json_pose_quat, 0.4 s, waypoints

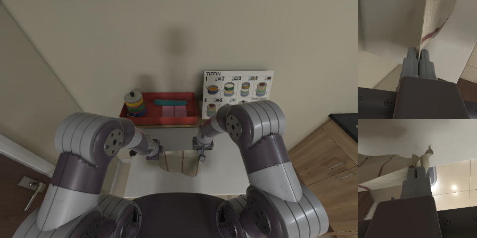R 377 -113 353, 11 2 -99, 0 -100 -2, 2. L 370 113 351, 35 -9 -93, -94 -2 -35, 6. Base. Head 0 48. Camera 20 0 1013, 67 0 -74, 0 -100 0
{"right": {"position": [0.377, -0.113, 0.353], "rotation": [0.012, -0.998, 0.002, -0.054], "gripper": 0.002}, "left": {"position": [0.370, 0.113, 0.351], "rotation": [0.093, -0.697, 0.693, -0.159], "gripper": 0.006}, "base": [0.000, 0.000, 0.000], "head": [-0.001, 0.838]}

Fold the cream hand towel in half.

{"right": {"position": [0.377, -0.142, 0.346], "rotation": [0.004, -0.998, -0.038, -0.052], "gripper": 0.000}, "left": {"position": [0.357, 0.083, 0.344], "rotation": [0.068, -0.724, 0.666, -0.163], "gripper": 0.000}}
